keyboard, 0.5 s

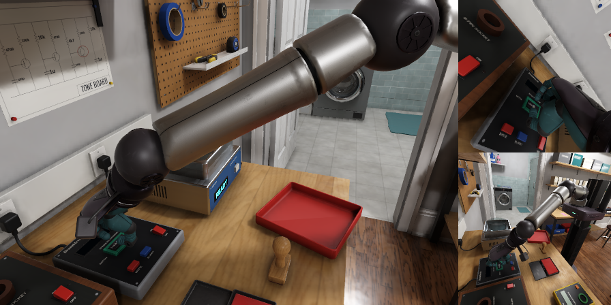R -216 390 413, 6 98 16, -93 0 36, 8, tips 18 30 106, 18 64 108, 6 43 74, -10 40 66, -21 39 60. Camera 438, -1 45 89, 100 2 0

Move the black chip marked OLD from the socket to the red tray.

> f6 s1
